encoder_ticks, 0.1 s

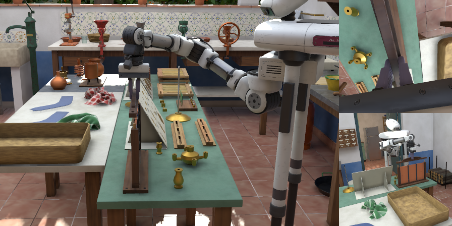R joints 20 114 -76 93 -65 101 -41, 663 255 307, 1 0 -100, 87 49 1, 13. Torso joints 569. Base. Camera -144 1582 690, 43 -86 -28, -89 -45 1
2276,3347,1180,3101,1306,3203,1576,13,569,0,0,2048

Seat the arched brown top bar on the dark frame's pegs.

2289,3336,1174,3131,1303,3189,1588,0,569,0,0,2048
